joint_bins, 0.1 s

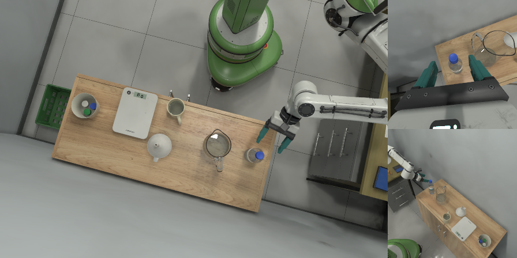R joints -4 105 95 133 -48 -67 92, 590 -396 287, 41 -62 -66, -83 -55 0, 75. Torso joints 463. Camera 486 -654 1302, -8 4 -100, 50 86 0

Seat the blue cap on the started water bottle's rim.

128 128 127 129 127 127 128 204 128
